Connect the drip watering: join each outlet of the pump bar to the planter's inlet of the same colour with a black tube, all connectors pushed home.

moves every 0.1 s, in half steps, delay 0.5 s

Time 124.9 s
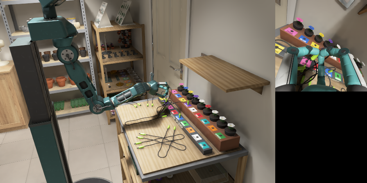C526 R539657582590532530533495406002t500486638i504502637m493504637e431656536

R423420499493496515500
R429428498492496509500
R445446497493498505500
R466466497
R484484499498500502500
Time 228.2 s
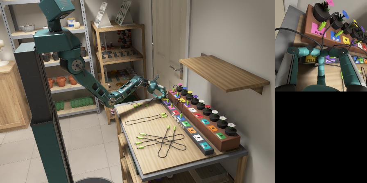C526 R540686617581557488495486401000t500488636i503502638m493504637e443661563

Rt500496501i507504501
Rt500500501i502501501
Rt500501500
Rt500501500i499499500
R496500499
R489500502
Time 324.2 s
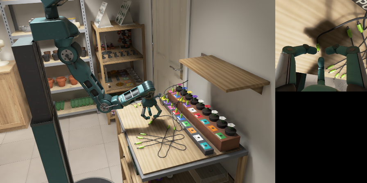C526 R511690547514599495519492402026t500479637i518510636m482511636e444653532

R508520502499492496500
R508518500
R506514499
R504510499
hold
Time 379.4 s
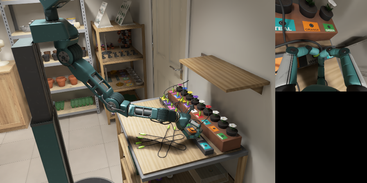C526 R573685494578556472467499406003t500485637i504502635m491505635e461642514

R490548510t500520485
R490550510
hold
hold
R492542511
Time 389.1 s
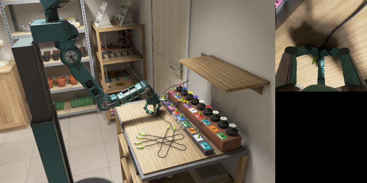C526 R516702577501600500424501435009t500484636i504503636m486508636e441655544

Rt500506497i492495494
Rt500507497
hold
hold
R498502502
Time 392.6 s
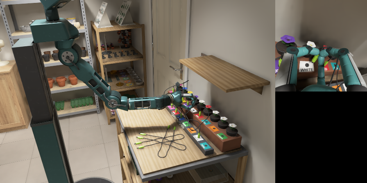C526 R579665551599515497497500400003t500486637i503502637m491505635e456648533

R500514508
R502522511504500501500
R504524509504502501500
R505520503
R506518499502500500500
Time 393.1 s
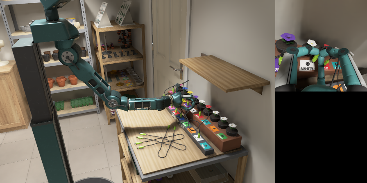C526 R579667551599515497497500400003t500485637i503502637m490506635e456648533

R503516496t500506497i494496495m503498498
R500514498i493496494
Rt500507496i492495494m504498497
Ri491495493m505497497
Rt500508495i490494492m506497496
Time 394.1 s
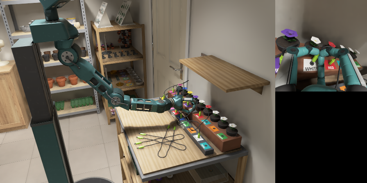C526 R581673552599516497496503400003t500485637i503502637m491505635e461644534

R496490501
R494494501
R496502501
R498510500t500507496i492496494m504498497
R502514498i491495493m505497497
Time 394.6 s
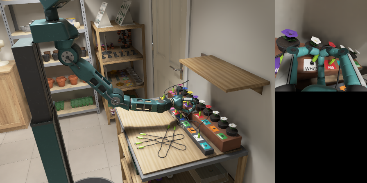C526 R581672553599516497496503400002t500486637i503502637m491505635e460645534

R502514498t500508495i491495492m505497496
R498512500i490494491m506496495
hold
hold
hold
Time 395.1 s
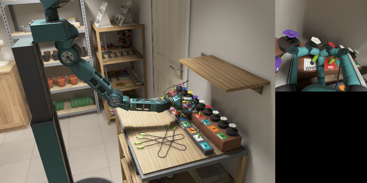C526 R580672553599516497496503400002t500486637i503502637m491505635e459646534

hold
R498508502499500504500
R495508503500500510500
R493508505500500518500t500509495
R493506505501498525500
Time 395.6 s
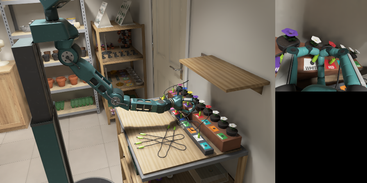C526 R581673552599516497496503400002t500486637i503502637m491505635e461645534

R493504503500498531500
R496504499499500536500
R498506498500502539500t500506496i492496494m504498497
R501508496501502537500t500505497i494496495m502499498
R499510496498502528500
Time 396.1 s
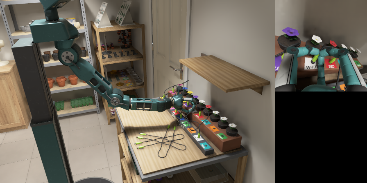C526 R580673553597523497497503400002t500486637i503502637m491505635e460645534

R498512498499500516500
R498512500
hold
hold
R498520498
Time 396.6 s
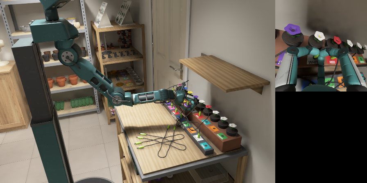C526 R579674553586551498496502400002t500486637i503502637m491505635e463642534

R498526498
R496532497
R495540497t500506497m503498498
R495546497i493496495m504498498
R496548499t500507497i491495495m504498498
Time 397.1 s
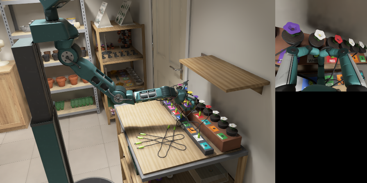C526 R579674553583556498496501400003t500486637i503502637m490506635e465641534

Rt500507496i490494494m504497498
R498538500t500508495i489494493m505497497
hold
Rt500509494i488493492m506496496
hold
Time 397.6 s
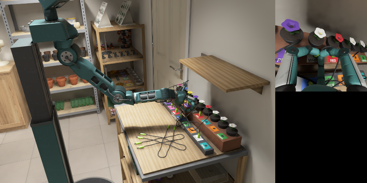C526 R579676552584555498496502400003t500486637i504502636m491505634e465641534

Rt500510494i487492491m507496495
Rt500511493i486492490m508495494
R496540499
R496544499i485491488m509495493
Rt500512492m510494493
hold
R496540499t500513491i483490486m511494491
R498530500
R500516500t500514490i482490485m512493490
R502502500
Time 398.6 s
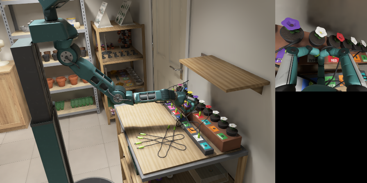C526 R579677553584554498496502400003t500486637i504502636m491505634e465641534

R502492500t500515490i481489484m513492489
R502486500t500515489i481489483m514492488
R502486500i481489482m515491487
Rt500516488i480489481m516491486
Rt500515488i481489481m517490485
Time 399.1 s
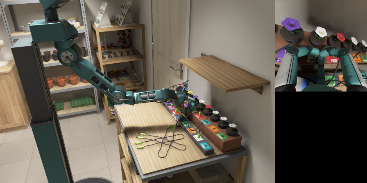C526 R579677553583556498496502400002t500486637i504502636m491505634e465641534

hold
Rt500515488
Rt500510491i489494487m512493489
Rt500499497i505503497m500500497
Rt500491500i516509500m492505501
Rt500489501i519511501m491505502
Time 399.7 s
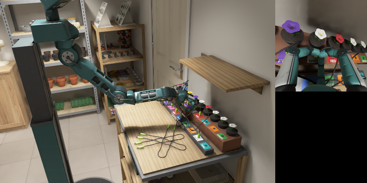C526 R579676553582557498496501400000t500489636i501500636m491505635e465641534

R498494500t500491501i518510503
Rt500496500i514508502
Rt500500499i504502501
hold
Rt500501500i497499500
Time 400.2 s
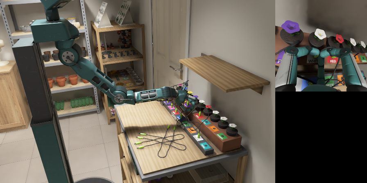C526 R580675553582557498496501400010t500484636i508505634m488507634e465641534

R496502501i497498500
R489498502
R481496502
R469490502
R459482502
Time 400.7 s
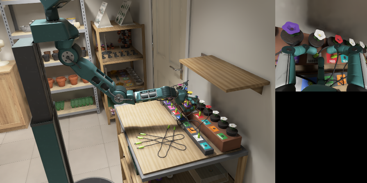C526 R580675553582557498496501400028t500478636i521512636m482510636e465641534

R453478501
R453476501
R461480500
R475488501
R489496502
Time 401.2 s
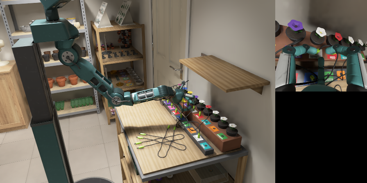C526 R574673553582557498496501400026t500479636i519511636m482510636e461644534

hold
R500500500
hold
R498498500
R490494498
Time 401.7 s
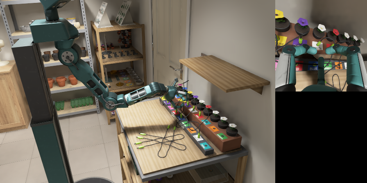C526 R564668553582557498496501400026t500479636i519511636m482510636e452650534

R476486495
R457474489
R440466486
R432464484
R433464487
R447474489
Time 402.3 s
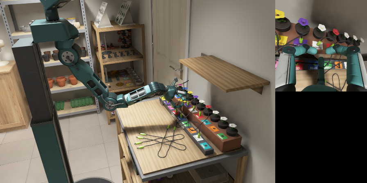C526 R563667553582557498496501400026t500479636i519511636m482510636e451651534

R467484493
R484494497
R496498499
hold
hold
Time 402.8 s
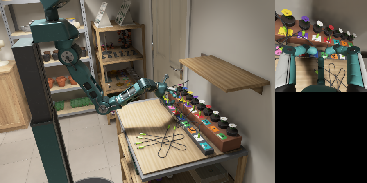C526 R550660550582557498496501400026t500479636i519511636m482510636e441656532

hold
Re498494502
R500502500e494488501
Re490482500
R500502500e488478500
Re485472501
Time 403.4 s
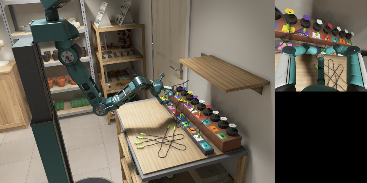C526 R543657549582557498496501400026t500479636i519511636m482510636e438657532

Re485468501
Re485466501
Re485464501
Re486462499
Re488464500
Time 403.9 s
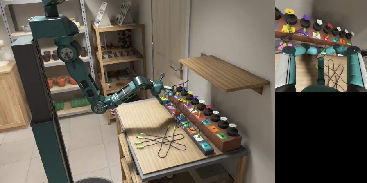C526 R543657549582557498496501400026t500479636i519511636m482510636e436654532

Re490466500
R500500500e492468500
Re494472501
Re496478501
R500498500e498484500
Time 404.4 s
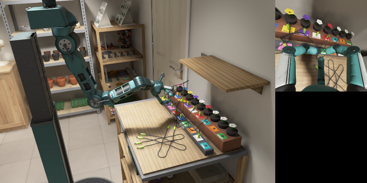C526 R543657549582557498496501400026t500479636i519511636m482510636e432644532

Re498490500
hold
hold
R491506486497500504500
R480512469494498509500
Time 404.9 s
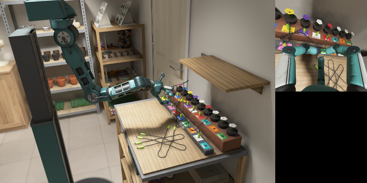C526 R543657549582557498496501400026t500479636i519511636m482510636e430636532

R464522448491496516500
R449530428485496523500
R437536416484496527500
R434538411486496530500
R432538411485498532500
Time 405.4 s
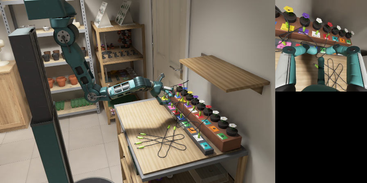C526 R542658547581558497497500400026t500479636i519511636m482510636e430635532

R432538411487498532500
R430540410489500533500
R430540410491502533500
R430540412491502533500
R429542416493502533500
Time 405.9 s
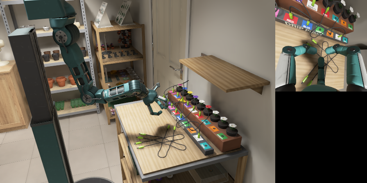C526 R526667526566575492502487401026t500479636i519511636m482510636e426636528

R432544423498504532500
R439542430500506529500
R451534447500504522500
R468522467499502514500
R485510485
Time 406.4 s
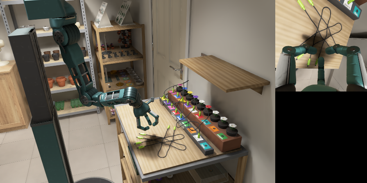C526 R506678502542590485508480402026t500479636i519511636m482510636e426636523

R496502497500502502500
hold
hold
R506510499503502505500
R511522498508502510500
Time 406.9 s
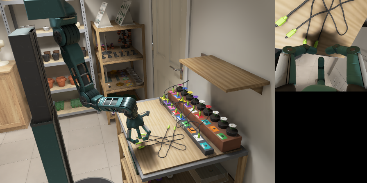C526 R493687488523596484508482402026t500479636i519511636m482510636e427634518

R518536500515504517500
R522546502518508524500
R517542506518508524500
R511534506514506519500
R503526505510504512500
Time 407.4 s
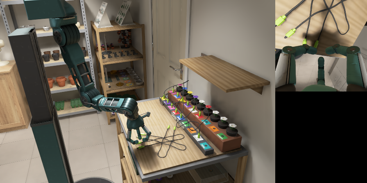C526 R493688488521597485508483402026t500479636i519511636m482510636e428634517

R497520504
R498516502
R500510502
R500506500
hold
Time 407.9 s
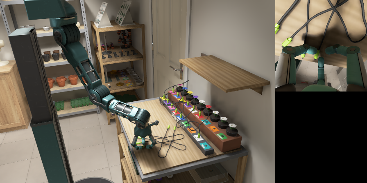C526 R497700489501600499503499400026t500479636i519511636m482510636e443627508

hold
Rt500500501m499500501
Ri500500501
Rt500504501i496498501m504498501
hold
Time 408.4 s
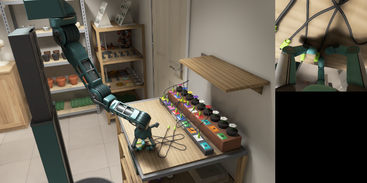C526 R497702489500600500503500400026t500479636i519511636m482510636e445625507

Rt500505500
Rt500504500i495497500m505497500
Rt500504500i495497500
R500506502t500499500m505497500
Ri495497500m505497500
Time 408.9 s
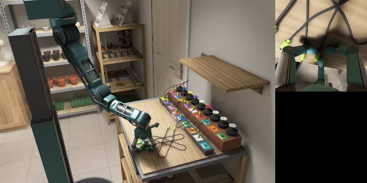C526 R497702489500600500503500400024t500480637i518510637m483510637e445625507

Ri495497500m501500500
hold
Ri495497500
hold
Rt500501500i499499499m502499499
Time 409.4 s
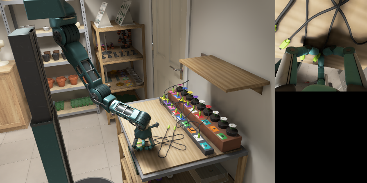C526 R497702489500600500503500400014t500484637i512507637m486508637e445625507

Rt500504498i497498497m505497497
Rt500506497i494496495m509495495
Rt500507496i493496494m509495494
Rt500506497m507496496
Ri494496495
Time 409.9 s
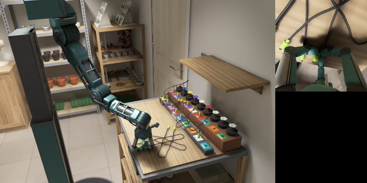C526 R497702489500600500503500400010t500483636i506504636m486508636e445625507

hold
hold
R500498498
R500494498
R500482500t500505498i495497496m505497497
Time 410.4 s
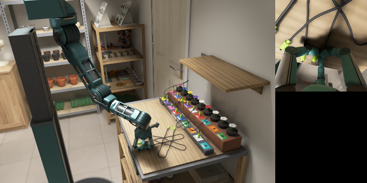C526 R497702489500600500503500400005t500485635i505503634m491505634e445625507

R500470500500500498500t500504499i496498498m504498498
R504458499499502494500
R511448496497504487500t500505498
R524440495496508479500i495497496
R532440494498510471500
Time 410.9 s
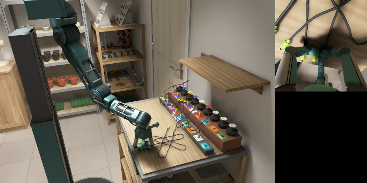C526 R497702489500600500503500400005t500485635i505503634m491505635e445625507

R544446495497512463500m505497497
R554452497497514456500t500506497i494497496
R564460497497514454500i493496495m506496496
R572464496495514452500t500507496i493496494m507496495
R571464494495514452500
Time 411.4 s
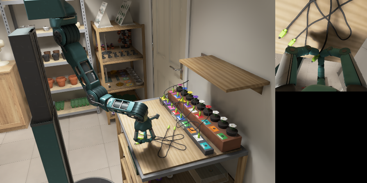C526 R501688488513599498499498400005t500485636i505503635m490506635e440628509

R561464492495516456500
R545470491497514467500t500507496
R526478493498508477500
R511488496498504487500t500506497i494496495m506497496
Rt500505497i495497496m505497497
